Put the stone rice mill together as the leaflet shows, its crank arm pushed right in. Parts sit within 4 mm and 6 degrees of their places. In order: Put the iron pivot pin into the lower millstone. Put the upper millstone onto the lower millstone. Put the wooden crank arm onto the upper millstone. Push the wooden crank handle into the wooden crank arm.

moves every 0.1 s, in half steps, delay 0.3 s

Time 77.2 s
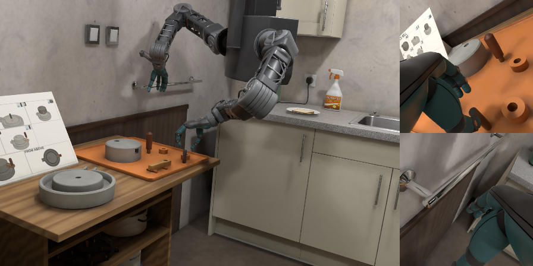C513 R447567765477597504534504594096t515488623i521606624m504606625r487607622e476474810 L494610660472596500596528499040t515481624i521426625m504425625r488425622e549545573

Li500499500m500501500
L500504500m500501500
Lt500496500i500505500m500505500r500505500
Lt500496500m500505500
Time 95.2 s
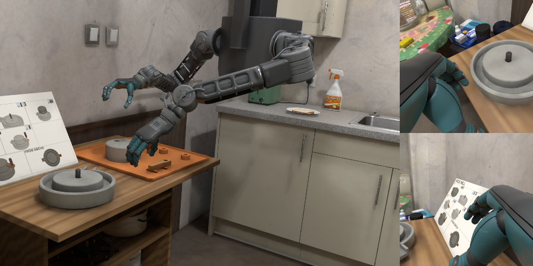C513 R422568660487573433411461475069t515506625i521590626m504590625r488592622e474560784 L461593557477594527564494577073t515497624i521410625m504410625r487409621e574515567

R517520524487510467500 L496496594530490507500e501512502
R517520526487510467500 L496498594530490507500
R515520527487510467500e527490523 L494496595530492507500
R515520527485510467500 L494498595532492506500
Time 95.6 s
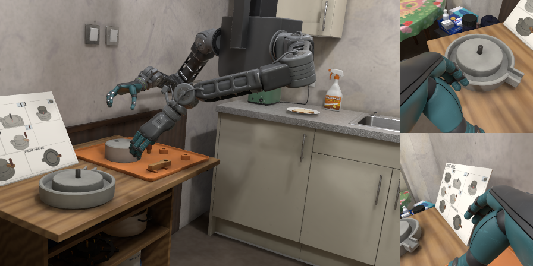C513 R425571665499569427403480483072t515504625i521591626m504591625r488592622e480560789 L459591576471586543560481578073t515497624i521410625m504410625r487409621e576518567

R515520527485508467500 L494496595530492507500
R517522526486508465500 L495496597530492507500
R517522526487510467500 L495498597530490507500e493532511
R515520525487510467500 L494498595530490507500
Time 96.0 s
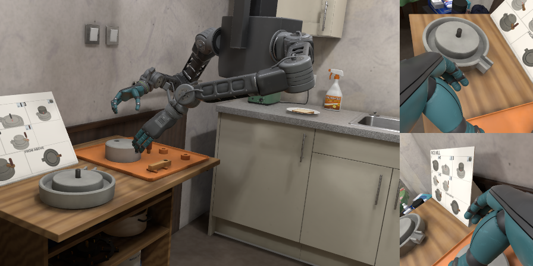C513 R430576671510558419401507492072t515504625i521591626m504591625r488592622e486559793 L458590600463571560555465575073t515497624i521410625m504410625r487409621e575522568

R517522526487508467500 L496498594530492507500
R517522526487508467500 L495498597532492506500
R517522526487510467500 L495498597532490506500
R517520526485510467500 L496498596530490507500e491556530
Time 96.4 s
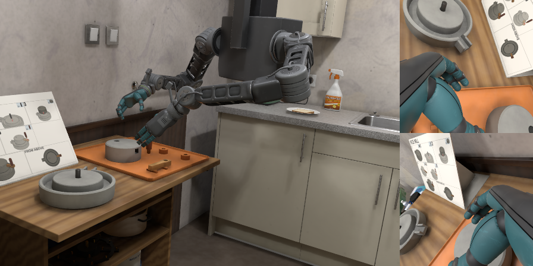C513 R433580675517547414404528496072t515504625i521591626m504591625r488592622e492557798 L456589618456556570553453571073t515497624i521410625m504410625r487409621e574530571

R519522525487510467500 L496498594530490507500
R517520524487508467500e511476520 L495498590528492508500
R513516521489506474500e506476517 L495500573523494505500
R510512516492506482500e504482513 L496500552516494503500
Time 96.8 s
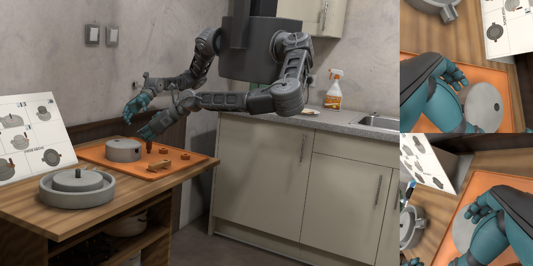C513 R437584681521533408414551498072t515504625i521591626m504591625r488592622e498553802 L455588640448537577551441563073t515497624i521410625m504410625r487409621e572541577

Re504494505 L500500525
L501500508503500501500
L499498498
L499500498
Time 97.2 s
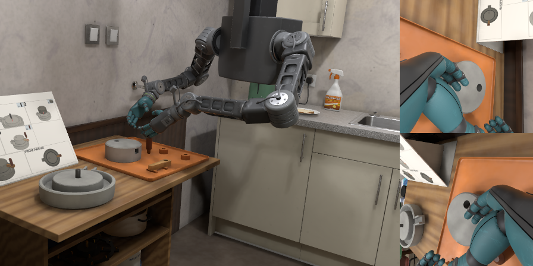C513 R440587685521520404426567498072t515504625i521591626m504591625r488592622e500549805 L453587657443521579550432554073t515497624i521410625m504410625r487409621e571552584

Li500499500
Lt516492502i500490499m500496501r500499500
R500500500 Lt544467495i502476494m500483500r499490500
Lt554441478i503464485m500461494r498471494
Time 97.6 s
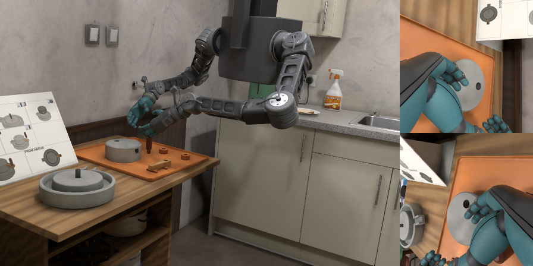C513 R440587685521520404426567497072t515504625i521591626m504591625r488592622e500549805 L454587657443520579550432554073t515497624i521410625m504410625r487409621e571553585

Lt535426460i504463478m501453485r497463487
Lt498431456m501464482r496462479
Lt484457471r497476483
Lt483482489i501493493m500490491
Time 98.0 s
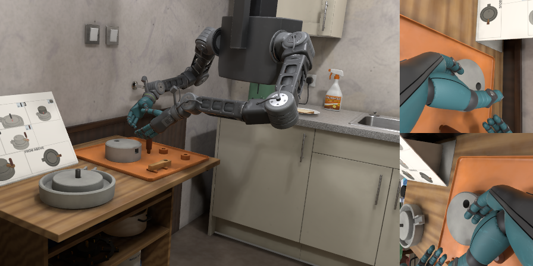C513 R440587685521520404426567497072t515504625i521591626m504591625r488592622e500549806 L454587657443520580550432554061t569454612i524377615m504378623r486387618e571553585

Lt490494498m500493493r499496496
Lr500498498
Rt517508501i501509498m500504500
Rt543531495i502522494m500515500r499510499 Lt499499499
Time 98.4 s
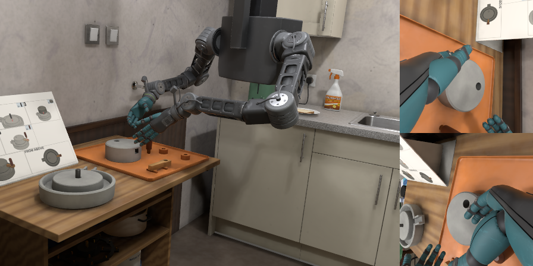C513 R440587685521520404426567497072t515504625i521591626m504591625r488592622e500549806 L454587657443520579550432554028t560399575i526359600m505351607r483357599e571553585

Rt554556478i504541481m500540494r498525495
Rt536572460i505541474m500548484r496543483
Rt496571454i503526481m500540478r496536482
Rt484544471i502510490m500517488
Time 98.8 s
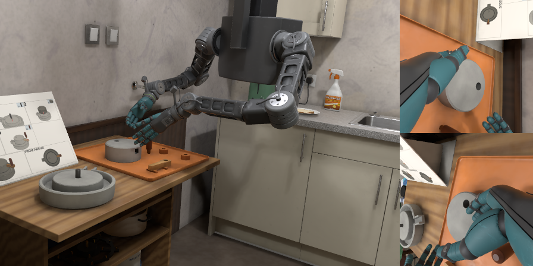C513 R440587685521520404426567497068t548522624i522608622m504602626r487598621e500549806 L454587657443520579550432554029t556396574i526356597m505347602r482355597e571553585

Rt484521486i501503496m500508493r499509491
Rt493506497i500500499m500505496r499506494
R500504500t495502500i500499500m500504496 L498504501
R496524495499500498500t497501500r500502498 L494524500
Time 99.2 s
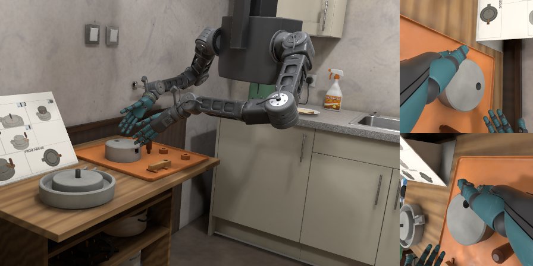C513 R440587685521520404426567497033t564598578i526642599m504648607r483639604e500549806 L454587657443520579550432554029t556396574i526356597m505347602r482355597e571553585

R490546491i500504495m500502498 L488548502500498500500
R487558487500498500500m500503497 L484560501
R489560487 L482562504e489520525
R497546480m500502497 L482552510e485518524
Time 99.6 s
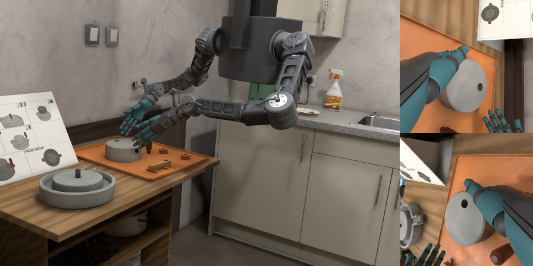C513 R439590684522519404427568497026t555604574i526638604m504651605r482645597e499550805 L453591657443520579550432554029t556396574i526356597m505347602r482355597e571554586

R506530475m500501499 L485538518500498500500e486518526
R512516473m500499500 L486520526
R512506473 L486508528
R510502473 L487502525500500500500
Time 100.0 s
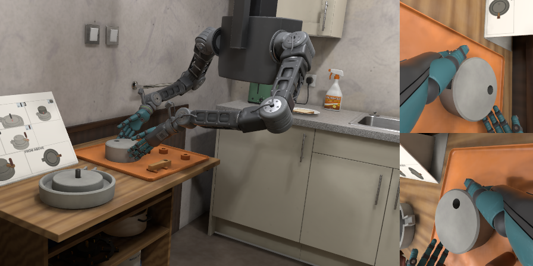C513 R438601681523519404427568496029t555604574i526640601m504655601r482645597e496554801 L449602659442520579550432554029t556396574i526356597m505347602r482355597e568559591

R513498470i501502497 L489500525
R516498467m501499502 L488500527
R517498463i501497503m501498503 L486498534i500502502m500503503
R519498458i501496504 L486498539m499506507r500501501
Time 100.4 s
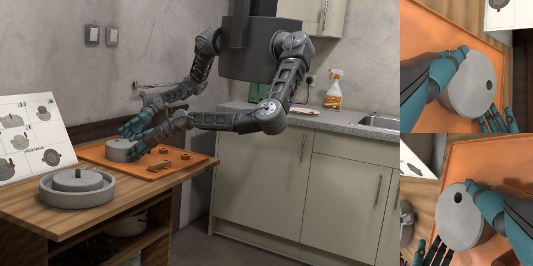C513 R440603676521521404426568498031t555604574i526644596m504656599r482645597e499560796 L446604664442521578549432555031t556396574i527355595m505344598r482355597e565562596

R523496454i500495505m500495507r500498503 L483496544i500505506m499508510
R525496449i500494506m500493509 L482496546i500506507m499510513r500504505e474500517
R526496447i500492508m500492511 L481496551i500507509m499511515r500504506e471498514
R525494449i500490511m500490514r500493509 Li500509511m499513518r500506508
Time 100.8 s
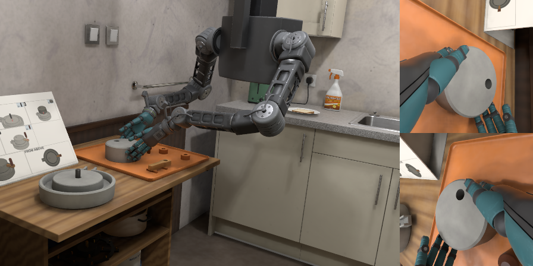C513 R441603673516525405425566504036t555604574i527649589m505660593r482648593e505566791 L444605667439525575546434559036t556396574i527350588m505340592r482351592e563564600

Rm500488517 L488494540i500511515r501509511
Ri500487517m499486520 Li500513517m499514518r501511513
Ri500484519m499484521r499489514 Li500513516m500517521r502512514
Ri500483520m499481524r499488515 Li500513516m500519522r502512514
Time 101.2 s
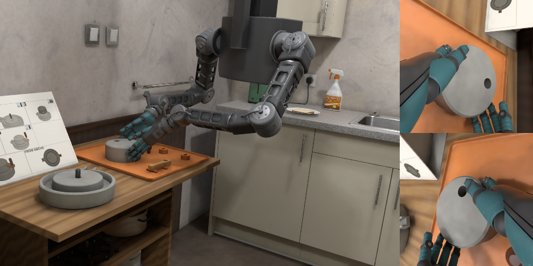C513 R442604671514528405425566508039t555604574i527653582m505664587r482653587e508570787 L443605668437528572542435563038t556396574i527349585m504338589r481348589e561566603

R521486463i499482521m499481524r499487516 L492484545i500513516m500520522r502512514
R522476465i499481522m499480524r500487515 L492474545i500513515m500520520
R520468466m499479525r500486516 L491464547i500513515m500519519
R520458466i501479523m501478525r502485516 L491454547i501514515m501520519r503511512
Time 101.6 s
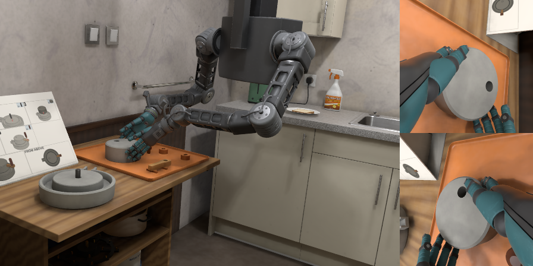C513 R441604671514528405425566509038t555604574i527651584m505663589r482651589e508570786 L443606667436529571541435564034t556396574i527352590m504341595r481352594e562566603

R517436463i503481522m504477525r504486515e455480515 L489432548i502516517m502519519r505512513
R514416461i503479522m504475526r505486515 L486410547m504523523r506513514
R513404462i504480521m505475525r505486515 L484396547i503517519m505524523r507514514e474468479
R514402459i505480521m505473526r506485515 L486392545i504518519m505525524r507514515e473466477
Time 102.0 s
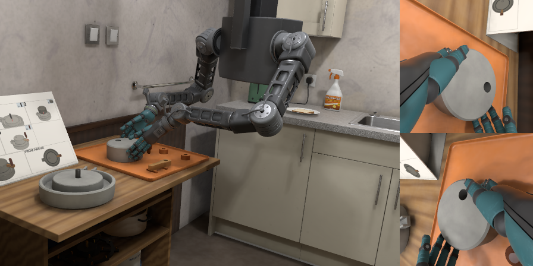C513 R442600672515528405427568508035t555604574i523649589m499660592r477648593e507569788 L444603666437529572541433562035t556396574i525351590m501341594r478352593e562565601

R514406447480480498500i505480521m506472526r506485515 L486396532514518516500i504521521m506526525r508515515e479464475
R511414431478478499500i506478521m506470526r507485515 L482404515i503523522m506527525r508514515
R507430403479476501500i506479520m507470526r507485514 L477422489513516515500i503524522m505527525r508515515
R504450380481474500500i505479520m507469526r508486513 L473440469513514515500i502524522m505528525r508515515
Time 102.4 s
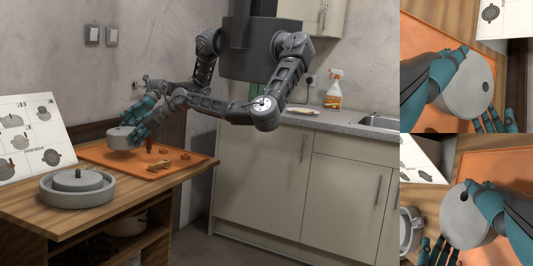C513 R441586672514528405427568509034t555604574i524647591m500658596r478645596e503567790 L444589665437529572540433562034t556396574i526352591m502341595r479352593e559559596

R503466366480472498500i504478520r508486512 L471458459514514516500i501524521m504528525r507516515
R505476363478472499500m505469525r507487512 L468468456514514516500m504528525r507516515e507468470
R507482365478472499500i503477519m504469525 L467472458514516516500i500524521m504529525
R509482364480472498500i502479519 L465472459512516517500i500525521m504528524
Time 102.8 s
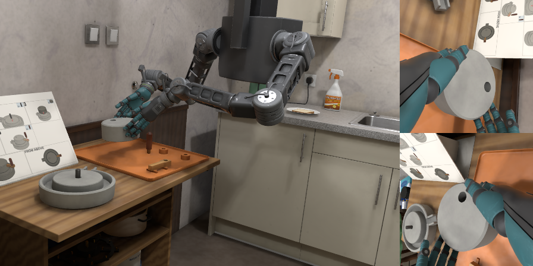C513 R438575658517528406427567507032t555604574i527645595m504656599r481643599e491571780 L441578651434529569537433564032t555396574i528354593m504343597r482354596e560552589

R509482364480472496500i501478519m503469525r506488511 L463470460513516519500i500526522m504529524
R509482364480472496500 L463470460513516519500m504529525e496470482
R511482363480472496500r505489510 L461470458512514517500i500527522m504530525e492466484
R511480363480472496500i500479518m502469524 L461470458512514517500e487468487
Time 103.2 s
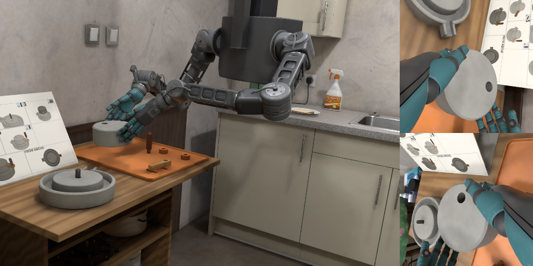C513 R434575637522528407426567503031t555604574i529644596m506655599r483643599e480576761 L438578629430529565534433566031t555396574i528355594m504344599r482356598e564546582

R512480365480474496500r505490510 L459470461511516520500r506512511
R513480369480474496500r505490509 L458468463511516520500i500526521
R517480382480474496500i499479518 L459468478510516518500r506511510
R522480402r505491509 L461468498i500526520m504529523r506510509
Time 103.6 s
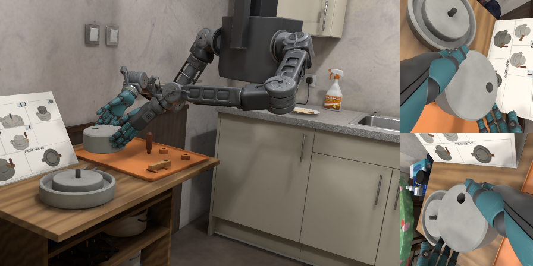C513 R429575617527528408426568498030t555604574i529644596m506655600r483643599e472576741 L435578608427529562530432567030t555396574i527356596m504345600r483357600e566540578

R526478432482478496500m502470524r505492508e489486461 L467470528
R531480454i499479517m502470524r505492508 Li499526520m505529523r506509508
Rr505491508 Lr506508508
Rm502470523 Lr506507507
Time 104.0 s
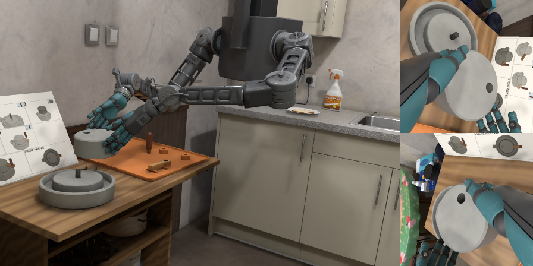C513 R427575601530527409426567495030t555604574i528644597m505655600r483643600e469572726 L433578593425529560528432568030t555396574i527356597m504346601r483358600e566536576

Rr505492507 Lm505529522
Ri501479517r505494506 Li500525519r506509508
R533476459r504495505 L473468558r506508508
R529476442m504471523r504495504 L468470542512518517500r505508507
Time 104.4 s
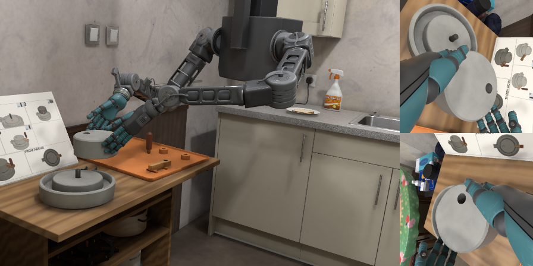C513 R427575601531527409426568496030t555604574i526643597m503654601r483642600e467571725 L433578593425529560529433569029t555396574i527357597m504346601r483357600e566535576

R526478420479476494500r504495504 L462470519512516517500
R522476397479474494500r504496504e478468440 L457468498512514517500i500524518
R521476385479474494500i502478518r504494506e461450435 L454466484512514517500i500523518r505505504
R517474382479474494500m505470524r504494506e463440428 L453466480511512515500r505504504
R517474382479474494500i503478519r504495505e482444415 L451466481511510515500m506528522
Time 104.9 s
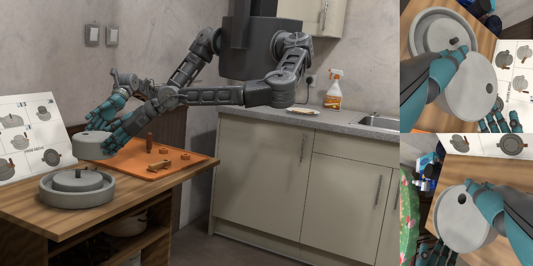C513 R426576597531527409427568495030t555604574i526644596m503655600r483643599e467570721 L432579589425530559528433569028t555396574i526358598m504347602r483358601e565535576

R518472384479476494500m505469524e500446405 L451470481511512515500i501523518r505504504
R521470385479476494500i503477519r503495505e509442402 L451472481511512515500r505503503
R524474403i503477520 L454476494511512515500r504502502
R530480425480478496500r503496505 L457482517510514516500i501522518m507529522r504502502
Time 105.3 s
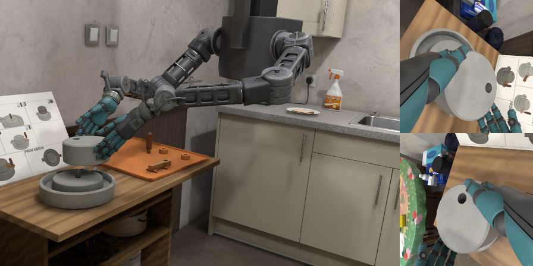C513 R422576581536525410428568490031t555604574i526644595m503655600r483643599e459559709 L429578573423531556525435571029t555396574i526357598m503346601r483358600e562532576

R537482447482480496500i503477519r502496505 L462484538r503502502
Rr502497504 Lr503501501
Li502523519m507530523r502501501
Rr502496504
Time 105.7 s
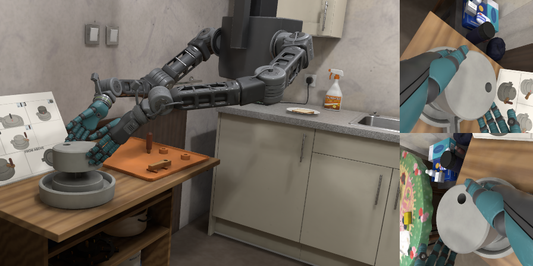C513 R420578568540523411429569486031t555604574i526644596m504655600r484643599e460550695 L427579561421531553523435572029t555396574i526357597m503346601r484357600e556533579

Ri503476519r502495505 Lr501501501
Rr501495504 Li503523519m508530523
Rr501497503 Lr500501501
R540466461r501498501 L463468553r500500501
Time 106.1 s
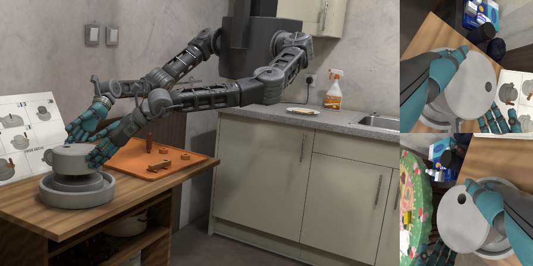C513 R420579568540523411429569486030t555604574i526644596m504655600r484644599e460550694 L427580560421531553523435572030t555396574i526356597m503346601r485356599e556533579

R541466459r501499501 L462468555i503524519
Lr499500500
Rm505470523r500499501 Li504524519r500504503
Lr499500499
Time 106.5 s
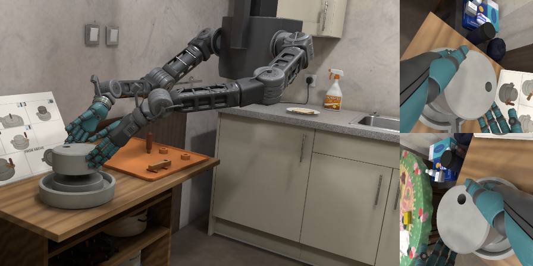C513 R420579568539524411428568486030t555604574i526643597m504654601r483643599e460550694 L427580560421531553523435573030t555396574i526356596m503345600r484355598e556533579

Lm509530523r499499498
R542466463i504476519r500498502 Li504524519r499499497
R544468466485482494500r500499501 L465468558516516518500r499499497
R547470470488482496500 L468470561519516519500r499499497
R547478470 L467476560i505525519r499499496
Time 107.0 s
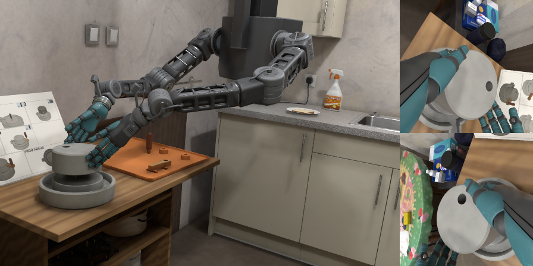C513 R420579567539524411428568486030t555604574i526644596m504655600r483644598e460550694 L427581561422532553523436573030t555396574i526356596m503346601r483357600e556533579

R545484466 L466480556r499499496
R542486463483480493500r500500501 L463484553i505525520
R540484461 L463482553r500500501
Ri504475520 L463476553r500501503
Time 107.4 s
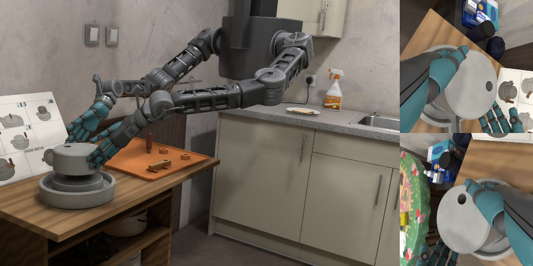C513 R420579569538527412427567488030t555604574i526644596m505655600r483644598e460551695 L427581562421530554524435572030t555396574i526356596m504346601r483356599e557534579

L463468553514514516500
Li504526520r500499500
Rr499500500 Lr500499499
Rm504470523 Li504526521
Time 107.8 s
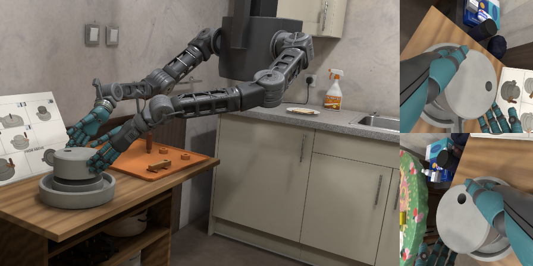C513 R420583569539527412427567488030t555604574i526644596m505655600r483644598e461551695 L427585562421529554525434571030t555396574i527356596m505345600r482356598e557536580

R540472463 L462468551
R538480464 L464478550i504526521
R537490466r500500499 L467486547i504527521
R533492472m504471523 L474490542
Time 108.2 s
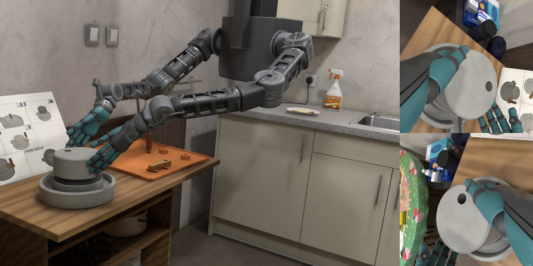C513 R420582569539527412427567488030t555604574i526644596m504655600r482645598e461551695 L427585562421529554525435572030t555396574i527356596m505345600r482355598e557536580

R530492477i504475520 L477490537
R527492480 L478490535
R530496482i503476518 L479490537509516514500
hold
